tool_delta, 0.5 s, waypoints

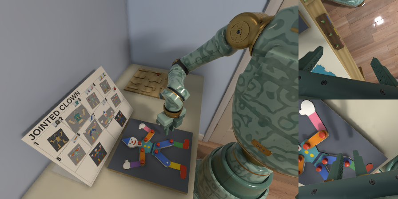R 89 536 371, 0 100 1, 80 0 59, 23. L 215 426 3, 0 100 0, 53 0 -85, 110. Base. Camera 603, 1 69 72, 100 -1 0

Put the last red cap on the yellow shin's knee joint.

R673600500499503545500 L500500500500500500500 B500500500
